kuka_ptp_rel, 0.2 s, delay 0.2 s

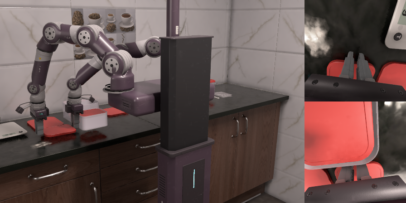R joints -52 73 15 42 -5 47 -35, 419 240 877, 9 1 -100, -100 1 -9, 13. L joints 34 48 25 86 13 16 -137, 421 421 881, 10 -1 -99, 99 -1 10, 13. Torso joints 805. Base. Camera -1079 869 1411, 78 -58 -25, -60 -80 0

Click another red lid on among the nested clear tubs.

R: PTP_REL {A1 1.00, A2 -7.87, A3 1.89, A4 5.67, A5 0.15, A6 0.26, A7 -1.11}
R: GRIP(12.7)
L: PTP_REL {A1 -1.84, A2 -5.99, A3 -0.84, A4 3.98, A5 -1.67, A6 2.67, A7 3.58}
L: GRIP(12.8)
